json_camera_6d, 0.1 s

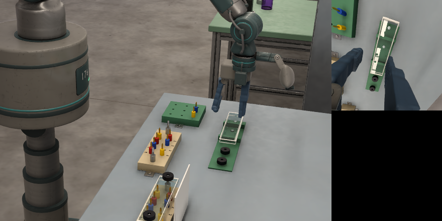R 210 4 1586, -3 91 42, 97 13 -22, 58. Camera 752, 3 -90 -43
{"arm": {"position": [0.210, 0.004, 1.586], "rotation": [0.258, -0.397, 0.881, 0.966, 0.132, -0.224], "gripper": 0.058}}

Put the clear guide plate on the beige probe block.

{"arm": {"position": [0.219, 0.022, 1.601], "rotation": [0.258, -0.400, 0.879, 0.966, 0.126, -0.226], "gripper": 0.058}}
